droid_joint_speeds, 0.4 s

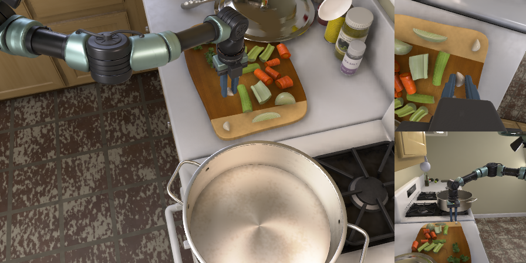R joints -3 95 -108 72 -79 75 -72, 474 314 86, 0 0 -100, -58 -81 0, 18. Torso joints 687. Camera 804 -307 971, -32 44 -84, 84 53 -4

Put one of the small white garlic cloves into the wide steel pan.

[0.18, 0.14, 0.09, 0.06, 0.09, 0.12, -0.14, 0.81, 0.000]
